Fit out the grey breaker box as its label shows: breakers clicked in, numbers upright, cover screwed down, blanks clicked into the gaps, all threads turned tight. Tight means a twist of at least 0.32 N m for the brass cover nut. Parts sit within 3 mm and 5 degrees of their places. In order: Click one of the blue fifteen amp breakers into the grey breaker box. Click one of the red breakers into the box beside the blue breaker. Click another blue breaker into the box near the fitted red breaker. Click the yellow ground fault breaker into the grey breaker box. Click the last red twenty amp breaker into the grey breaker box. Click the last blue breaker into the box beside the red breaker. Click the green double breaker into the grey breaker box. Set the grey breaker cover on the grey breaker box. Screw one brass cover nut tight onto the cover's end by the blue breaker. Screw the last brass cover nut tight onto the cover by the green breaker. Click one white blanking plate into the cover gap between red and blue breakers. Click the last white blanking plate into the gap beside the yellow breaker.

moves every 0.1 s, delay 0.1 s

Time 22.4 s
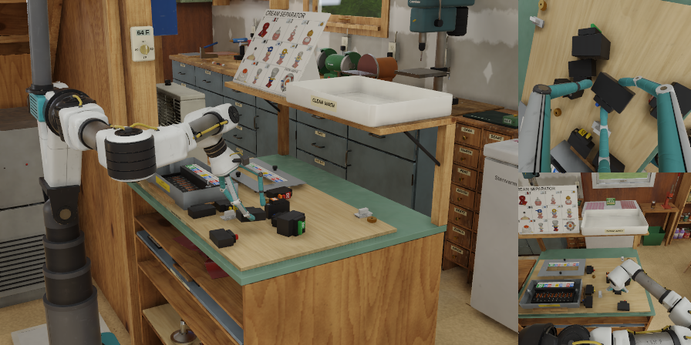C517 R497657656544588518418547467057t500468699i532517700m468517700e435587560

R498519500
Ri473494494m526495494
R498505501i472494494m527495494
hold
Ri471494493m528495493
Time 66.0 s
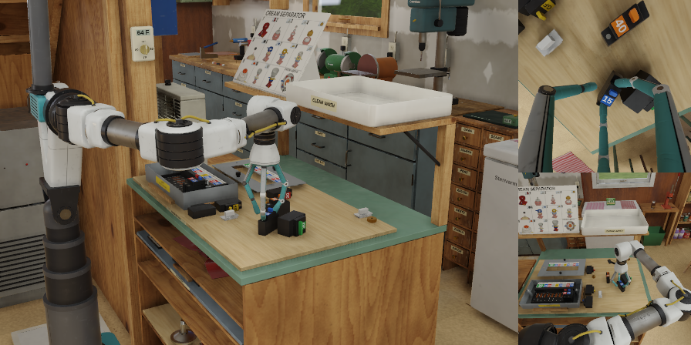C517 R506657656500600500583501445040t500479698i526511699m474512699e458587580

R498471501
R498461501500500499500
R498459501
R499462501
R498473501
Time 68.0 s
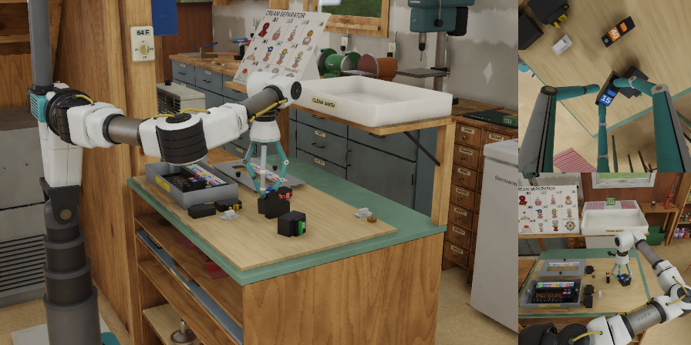C517 R506641656500600500583500445036t500483696i526510699m474509699e459583582

R478472527500504500500e508490510
R467479543500507500500
R456488558500509501500
R450494567501511501500
R446496572501512501500
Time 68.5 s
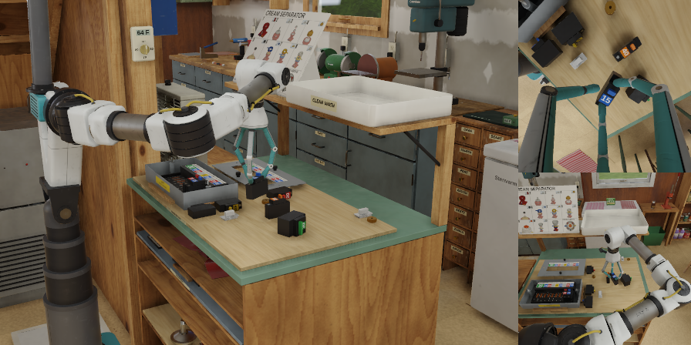C517 R494634671500600501578501438036t500483696i526510699m474509699e465580590

R444497573501512501500e527495546
R443497574501512501500e527493551
R444498574501512501500e526490558
R444497574501512501500
R444498573501513501500
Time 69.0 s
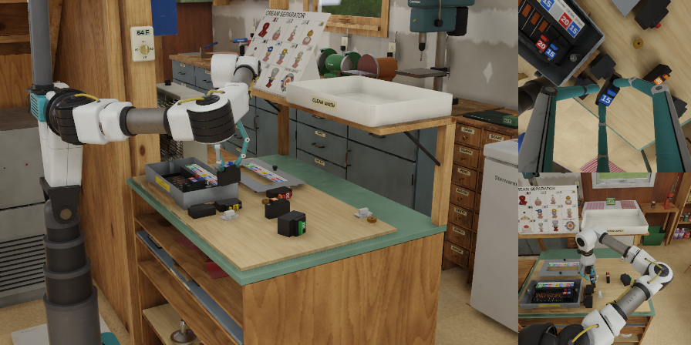C517 R473633699499600501567502426036t500483696i526510699m474509699e475577611

R444497573502513501500
R444498573502513501500
R445497571502512501500
R447498569501511502500e504490575
R454501560501510501500e500492566
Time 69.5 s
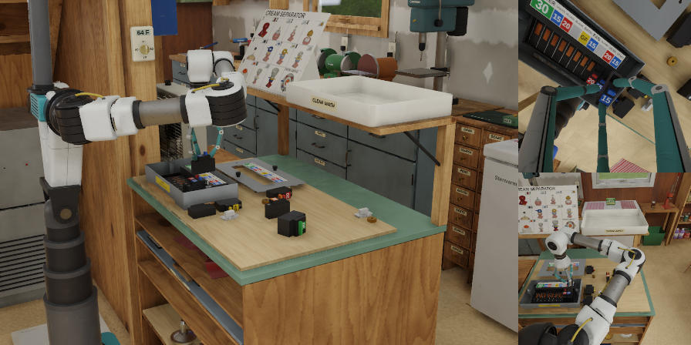C517 R452633726498600503555504416036t500483696i526510699m474509699e480574641

R462507548501508501500
R474519532
R485531517
R493539507
R497540502
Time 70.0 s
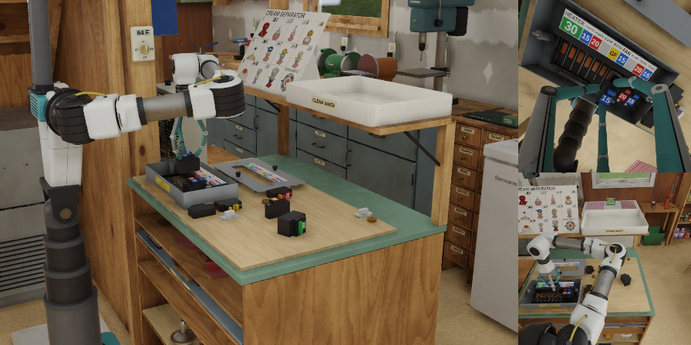C517 R442639739497600504549504413036t500483696i526510699m474509699e479574655

R498534500
R499527500
R498519500
R499514500
R499512500
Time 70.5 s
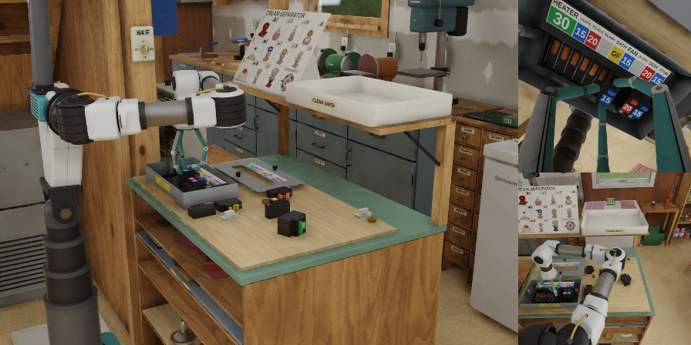C517 R442652739497600504549505413036t500483696i526510699m474509699e480582655

R499513500
R499512501
R498510501500501500500
R498511501
R499513501i485498497
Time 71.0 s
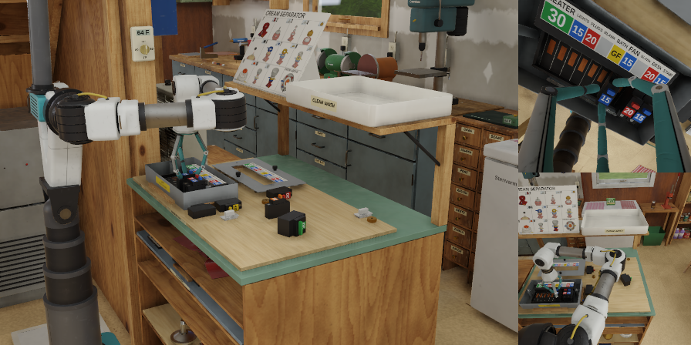C517 R442654739498600504548505412035t500483696i526509698m474509698e480584655

hold
hold
hold
hold
hold
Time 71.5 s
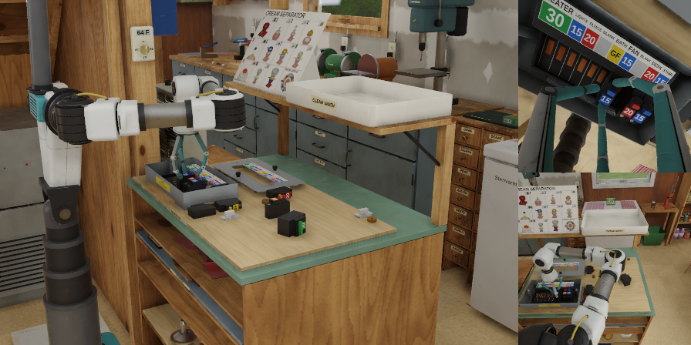C517 R442655738498600504548504412035t500483696i526509697m474509697e480584656

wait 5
R498510501
R498503501t500498500i488499499m512499499
R498496501t500491502i495503501m505503501
R498494501t500484503i503507502m498507502
Rt500485502i505508502m496508502
Ri505508501m496508501
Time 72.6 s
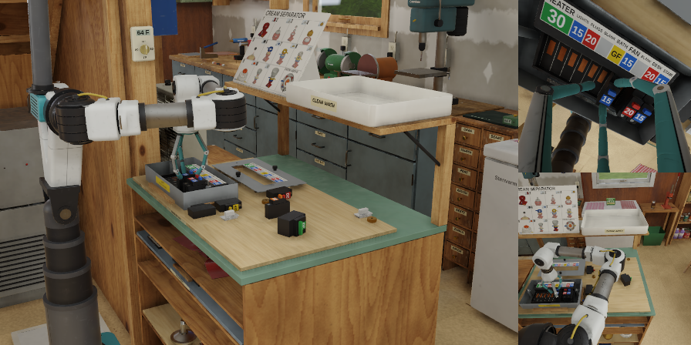C517 R442654739497600504548505412052t500467699i528515699m471515699e480584656

hold
Ri501501500m499501500
Rm500499500
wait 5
R499500500
hold
hold
R499485500500502500500t500499500m499500500
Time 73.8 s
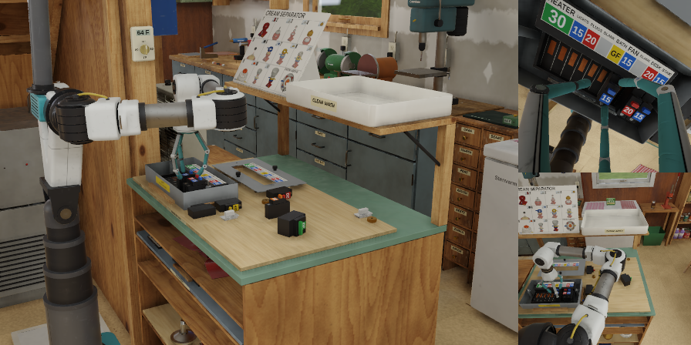C517 R442653739497600504548505412059t500465699i531518699m469518700e480583655

R500471498499505500500
R505462492499515500500
R510464485499527501500e500479479
R517474477498542501500
R522485470498553502500
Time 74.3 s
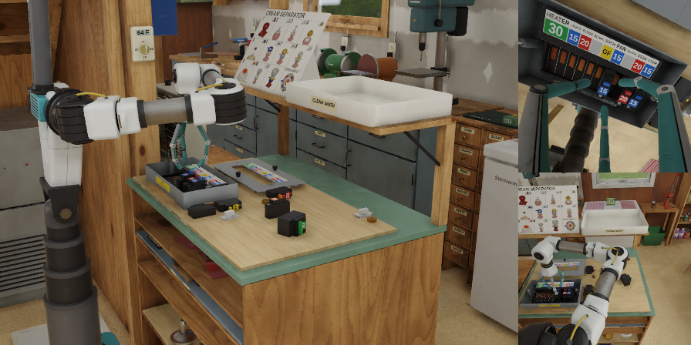C517 R445642735497600504527505404060t500464699i531518699m468518700e480577651

R525494466497560502500
R527498465498564502500
R528499464497565501500
R528499464497566501500e495495457
R527499464497566501500
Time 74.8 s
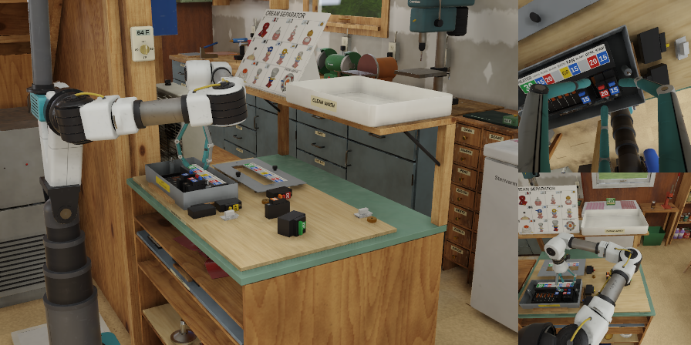C517 R454641723498600503455502411060t500464699i531518699m468518700e480576638

R527499464498566501500
R527499464498566501500
R528499464498566500500
R528499464498566500500
R527499464498566500500
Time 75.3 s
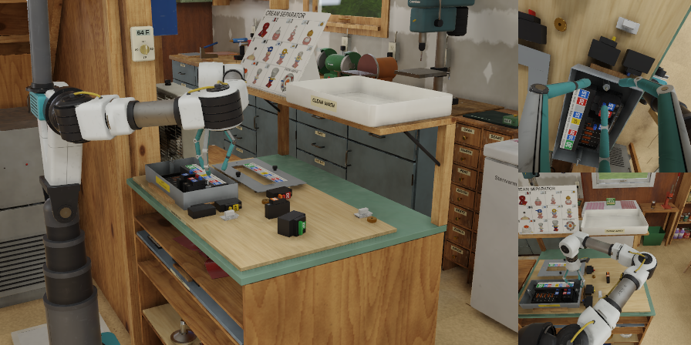C517 R466641709498600502403499477060t500464699i531518699m468518700e478575622

R527499464498566500500
R527499464498566500500e487498464
R526500465498564500500
R525502468499560500500
R521513472499552500500
